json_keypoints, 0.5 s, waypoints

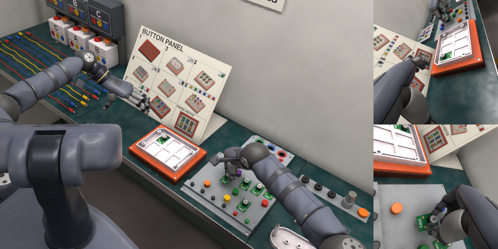R 577 -91 889, 0 0 -100, 77 64 0, 6, tips 15 32 124, 16 62 125, 7 44 68, -10 41 61, -21 40 55. L 595 330 932, 5 -17 -98, -28 94 -17, 96, tips 16 33 110, 21 -126 110, 4 -127 112, -12 -128 108, -30 -122 87. Camera -136 -293 1724, 67 34 -66, 51 -86 6
{"right": {"points": [576.8, -90.7, 1008.5, 567.1, -98.8, 888.5, 586.8, -82.3, 888.6], "thumb": [15.2, 32.1, 123.8], "index": [16.0, 61.7, 124.9], "middle": [6.6, 43.9, 68.5], "ring": [-10.2, 40.8, 60.9], "little": [-21.3, 40.1, 55.4]}, "left": {"points": [589.5, 349.7, 1050.1, 578.8, 384.3, 921.8, 611.3, 274.8, 942.0], "thumb": [15.6, 33.0, 109.6], "index": [20.7, -126.4, 110.4], "middle": [4.1, -126.7, 111.6], "ring": [-12.4, -127.5, 107.8], "little": [-29.9, -122.1, 87.0]}}

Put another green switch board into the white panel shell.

{"right": {"points": [569.1, -3.2, 1045.2, 561.3, -9.3, 925.2, 576.8, 3.4, 925.3], "thumb": [15.7, 34.5, 123.1], "index": [16.3, 59.2, 124.2], "middle": [6.5, 43.8, 68.8], "ring": [-10.0, 40.8, 60.9], "little": [-20.8, 40.1, 55.4]}, "left": {"points": [589.6, 349.0, 1049.8, 578.9, 383.6, 921.5, 611.4, 274.1, 941.7], "thumb": [15.5, 33.1, 109.6], "index": [20.6, -126.4, 110.4], "middle": [4.1, -126.7, 111.5], "ring": [-12.4, -127.6, 107.8], "little": [-29.8, -122.4, 87.1]}}
